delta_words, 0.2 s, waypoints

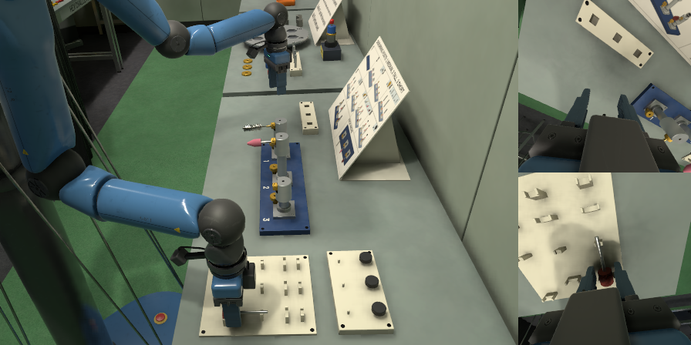R -82 675 515, 0 100 0, -2 0 -100, 35. L 30 565 1288, 0 100 0, 37 0 -93, 52. Base. Camera 707, -3 57 82, 100 5 0

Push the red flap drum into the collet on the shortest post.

R right 0 tipaway 0 close 35 L right 0 B500500500
